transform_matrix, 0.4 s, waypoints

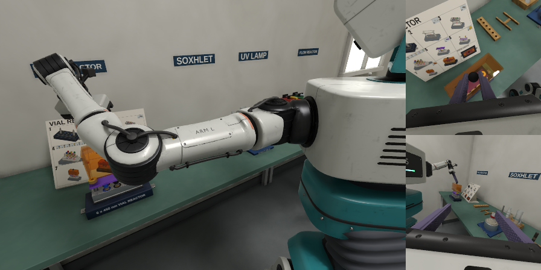R 449 -102 1085, -8 99 -7, 100 8 2, 128. L 131 748 1086, 50 6 -86, 14 -99 1, 29. Base. Camera -383 329 1331, 90 17 -41, 16 -99 -5
right matrix: -0.031 0.996 -0.080 0.449 0.068 0.082 0.994 -0.102 0.997 0.025 -0.070 1.085; gripper: 0.128
left matrix: 0.854 0.136 0.502 0.131 0.124 -0.991 0.057 0.748 0.505 0.014 -0.863 1.086; gripper: 0.029
base: 0.000 0.000 0.000

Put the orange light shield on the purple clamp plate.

right matrix: -0.031 0.996 -0.078 0.449 0.067 0.080 0.995 -0.102 0.997 0.025 -0.069 1.085
left matrix: 0.855 0.142 0.499 0.121 0.125 -0.990 0.067 0.765 0.503 0.005 -0.864 1.073; gripper: 0.000
